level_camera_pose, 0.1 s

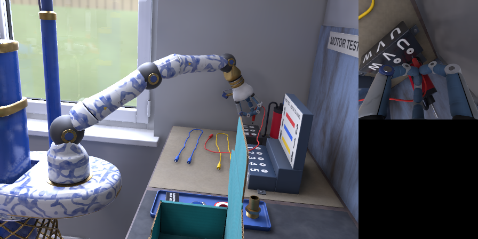R 335 388 1314, 55 83 5, 78 -54 32, 2, tips 0 -6 132, 11 5 133, -8 4 133. Base. Camera 496, 2 31 95, 100 -6 0
R584597579555583505578446532002t500500500i500500500m500500500 B500500500

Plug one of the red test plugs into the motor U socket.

R584599579555583505578446532000t500503498i494497496m507497495
